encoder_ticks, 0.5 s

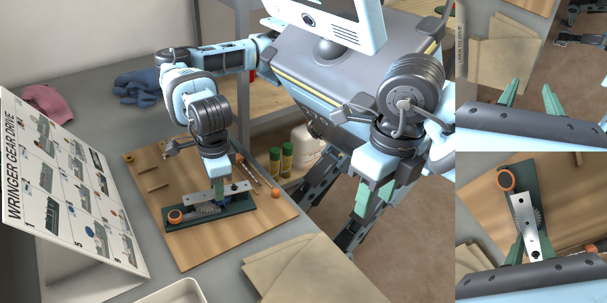R joints 129 12 -84 94 94 -97 -80, 484 4 873, 0 0 -100, -30 -95 0, 30. L joints 148 67 -73 123 121 -115 -25, 364 310 1027, 0 0 -100, -100 0 0, 48. Torso joints 282. Base. Camera 766 516 1466, -41 -66 -64, -83 56 -4
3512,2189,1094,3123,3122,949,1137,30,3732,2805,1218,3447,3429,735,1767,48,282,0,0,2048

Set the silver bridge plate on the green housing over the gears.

3504,2190,1089,3126,3113,955,1137,1,3732,2805,1218,3447,3429,735,1767,48,282,0,0,2048
